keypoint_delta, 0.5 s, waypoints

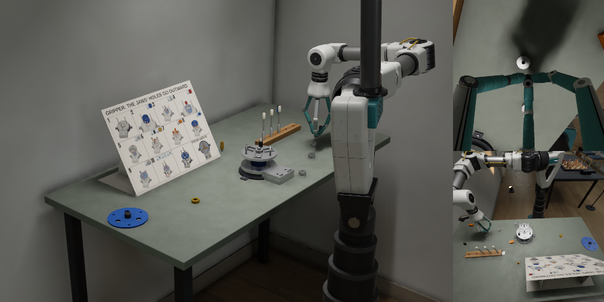R 342 976 2428, 0 100 0, 72 0 -69, 9, tips 0 -11 198, 8 6 199, -10 6 199. Base. Camera 1043, 0 40 92, 100 -1 0

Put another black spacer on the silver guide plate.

R397462414507500491493500504t500509497i489491495m511492495 B500500500
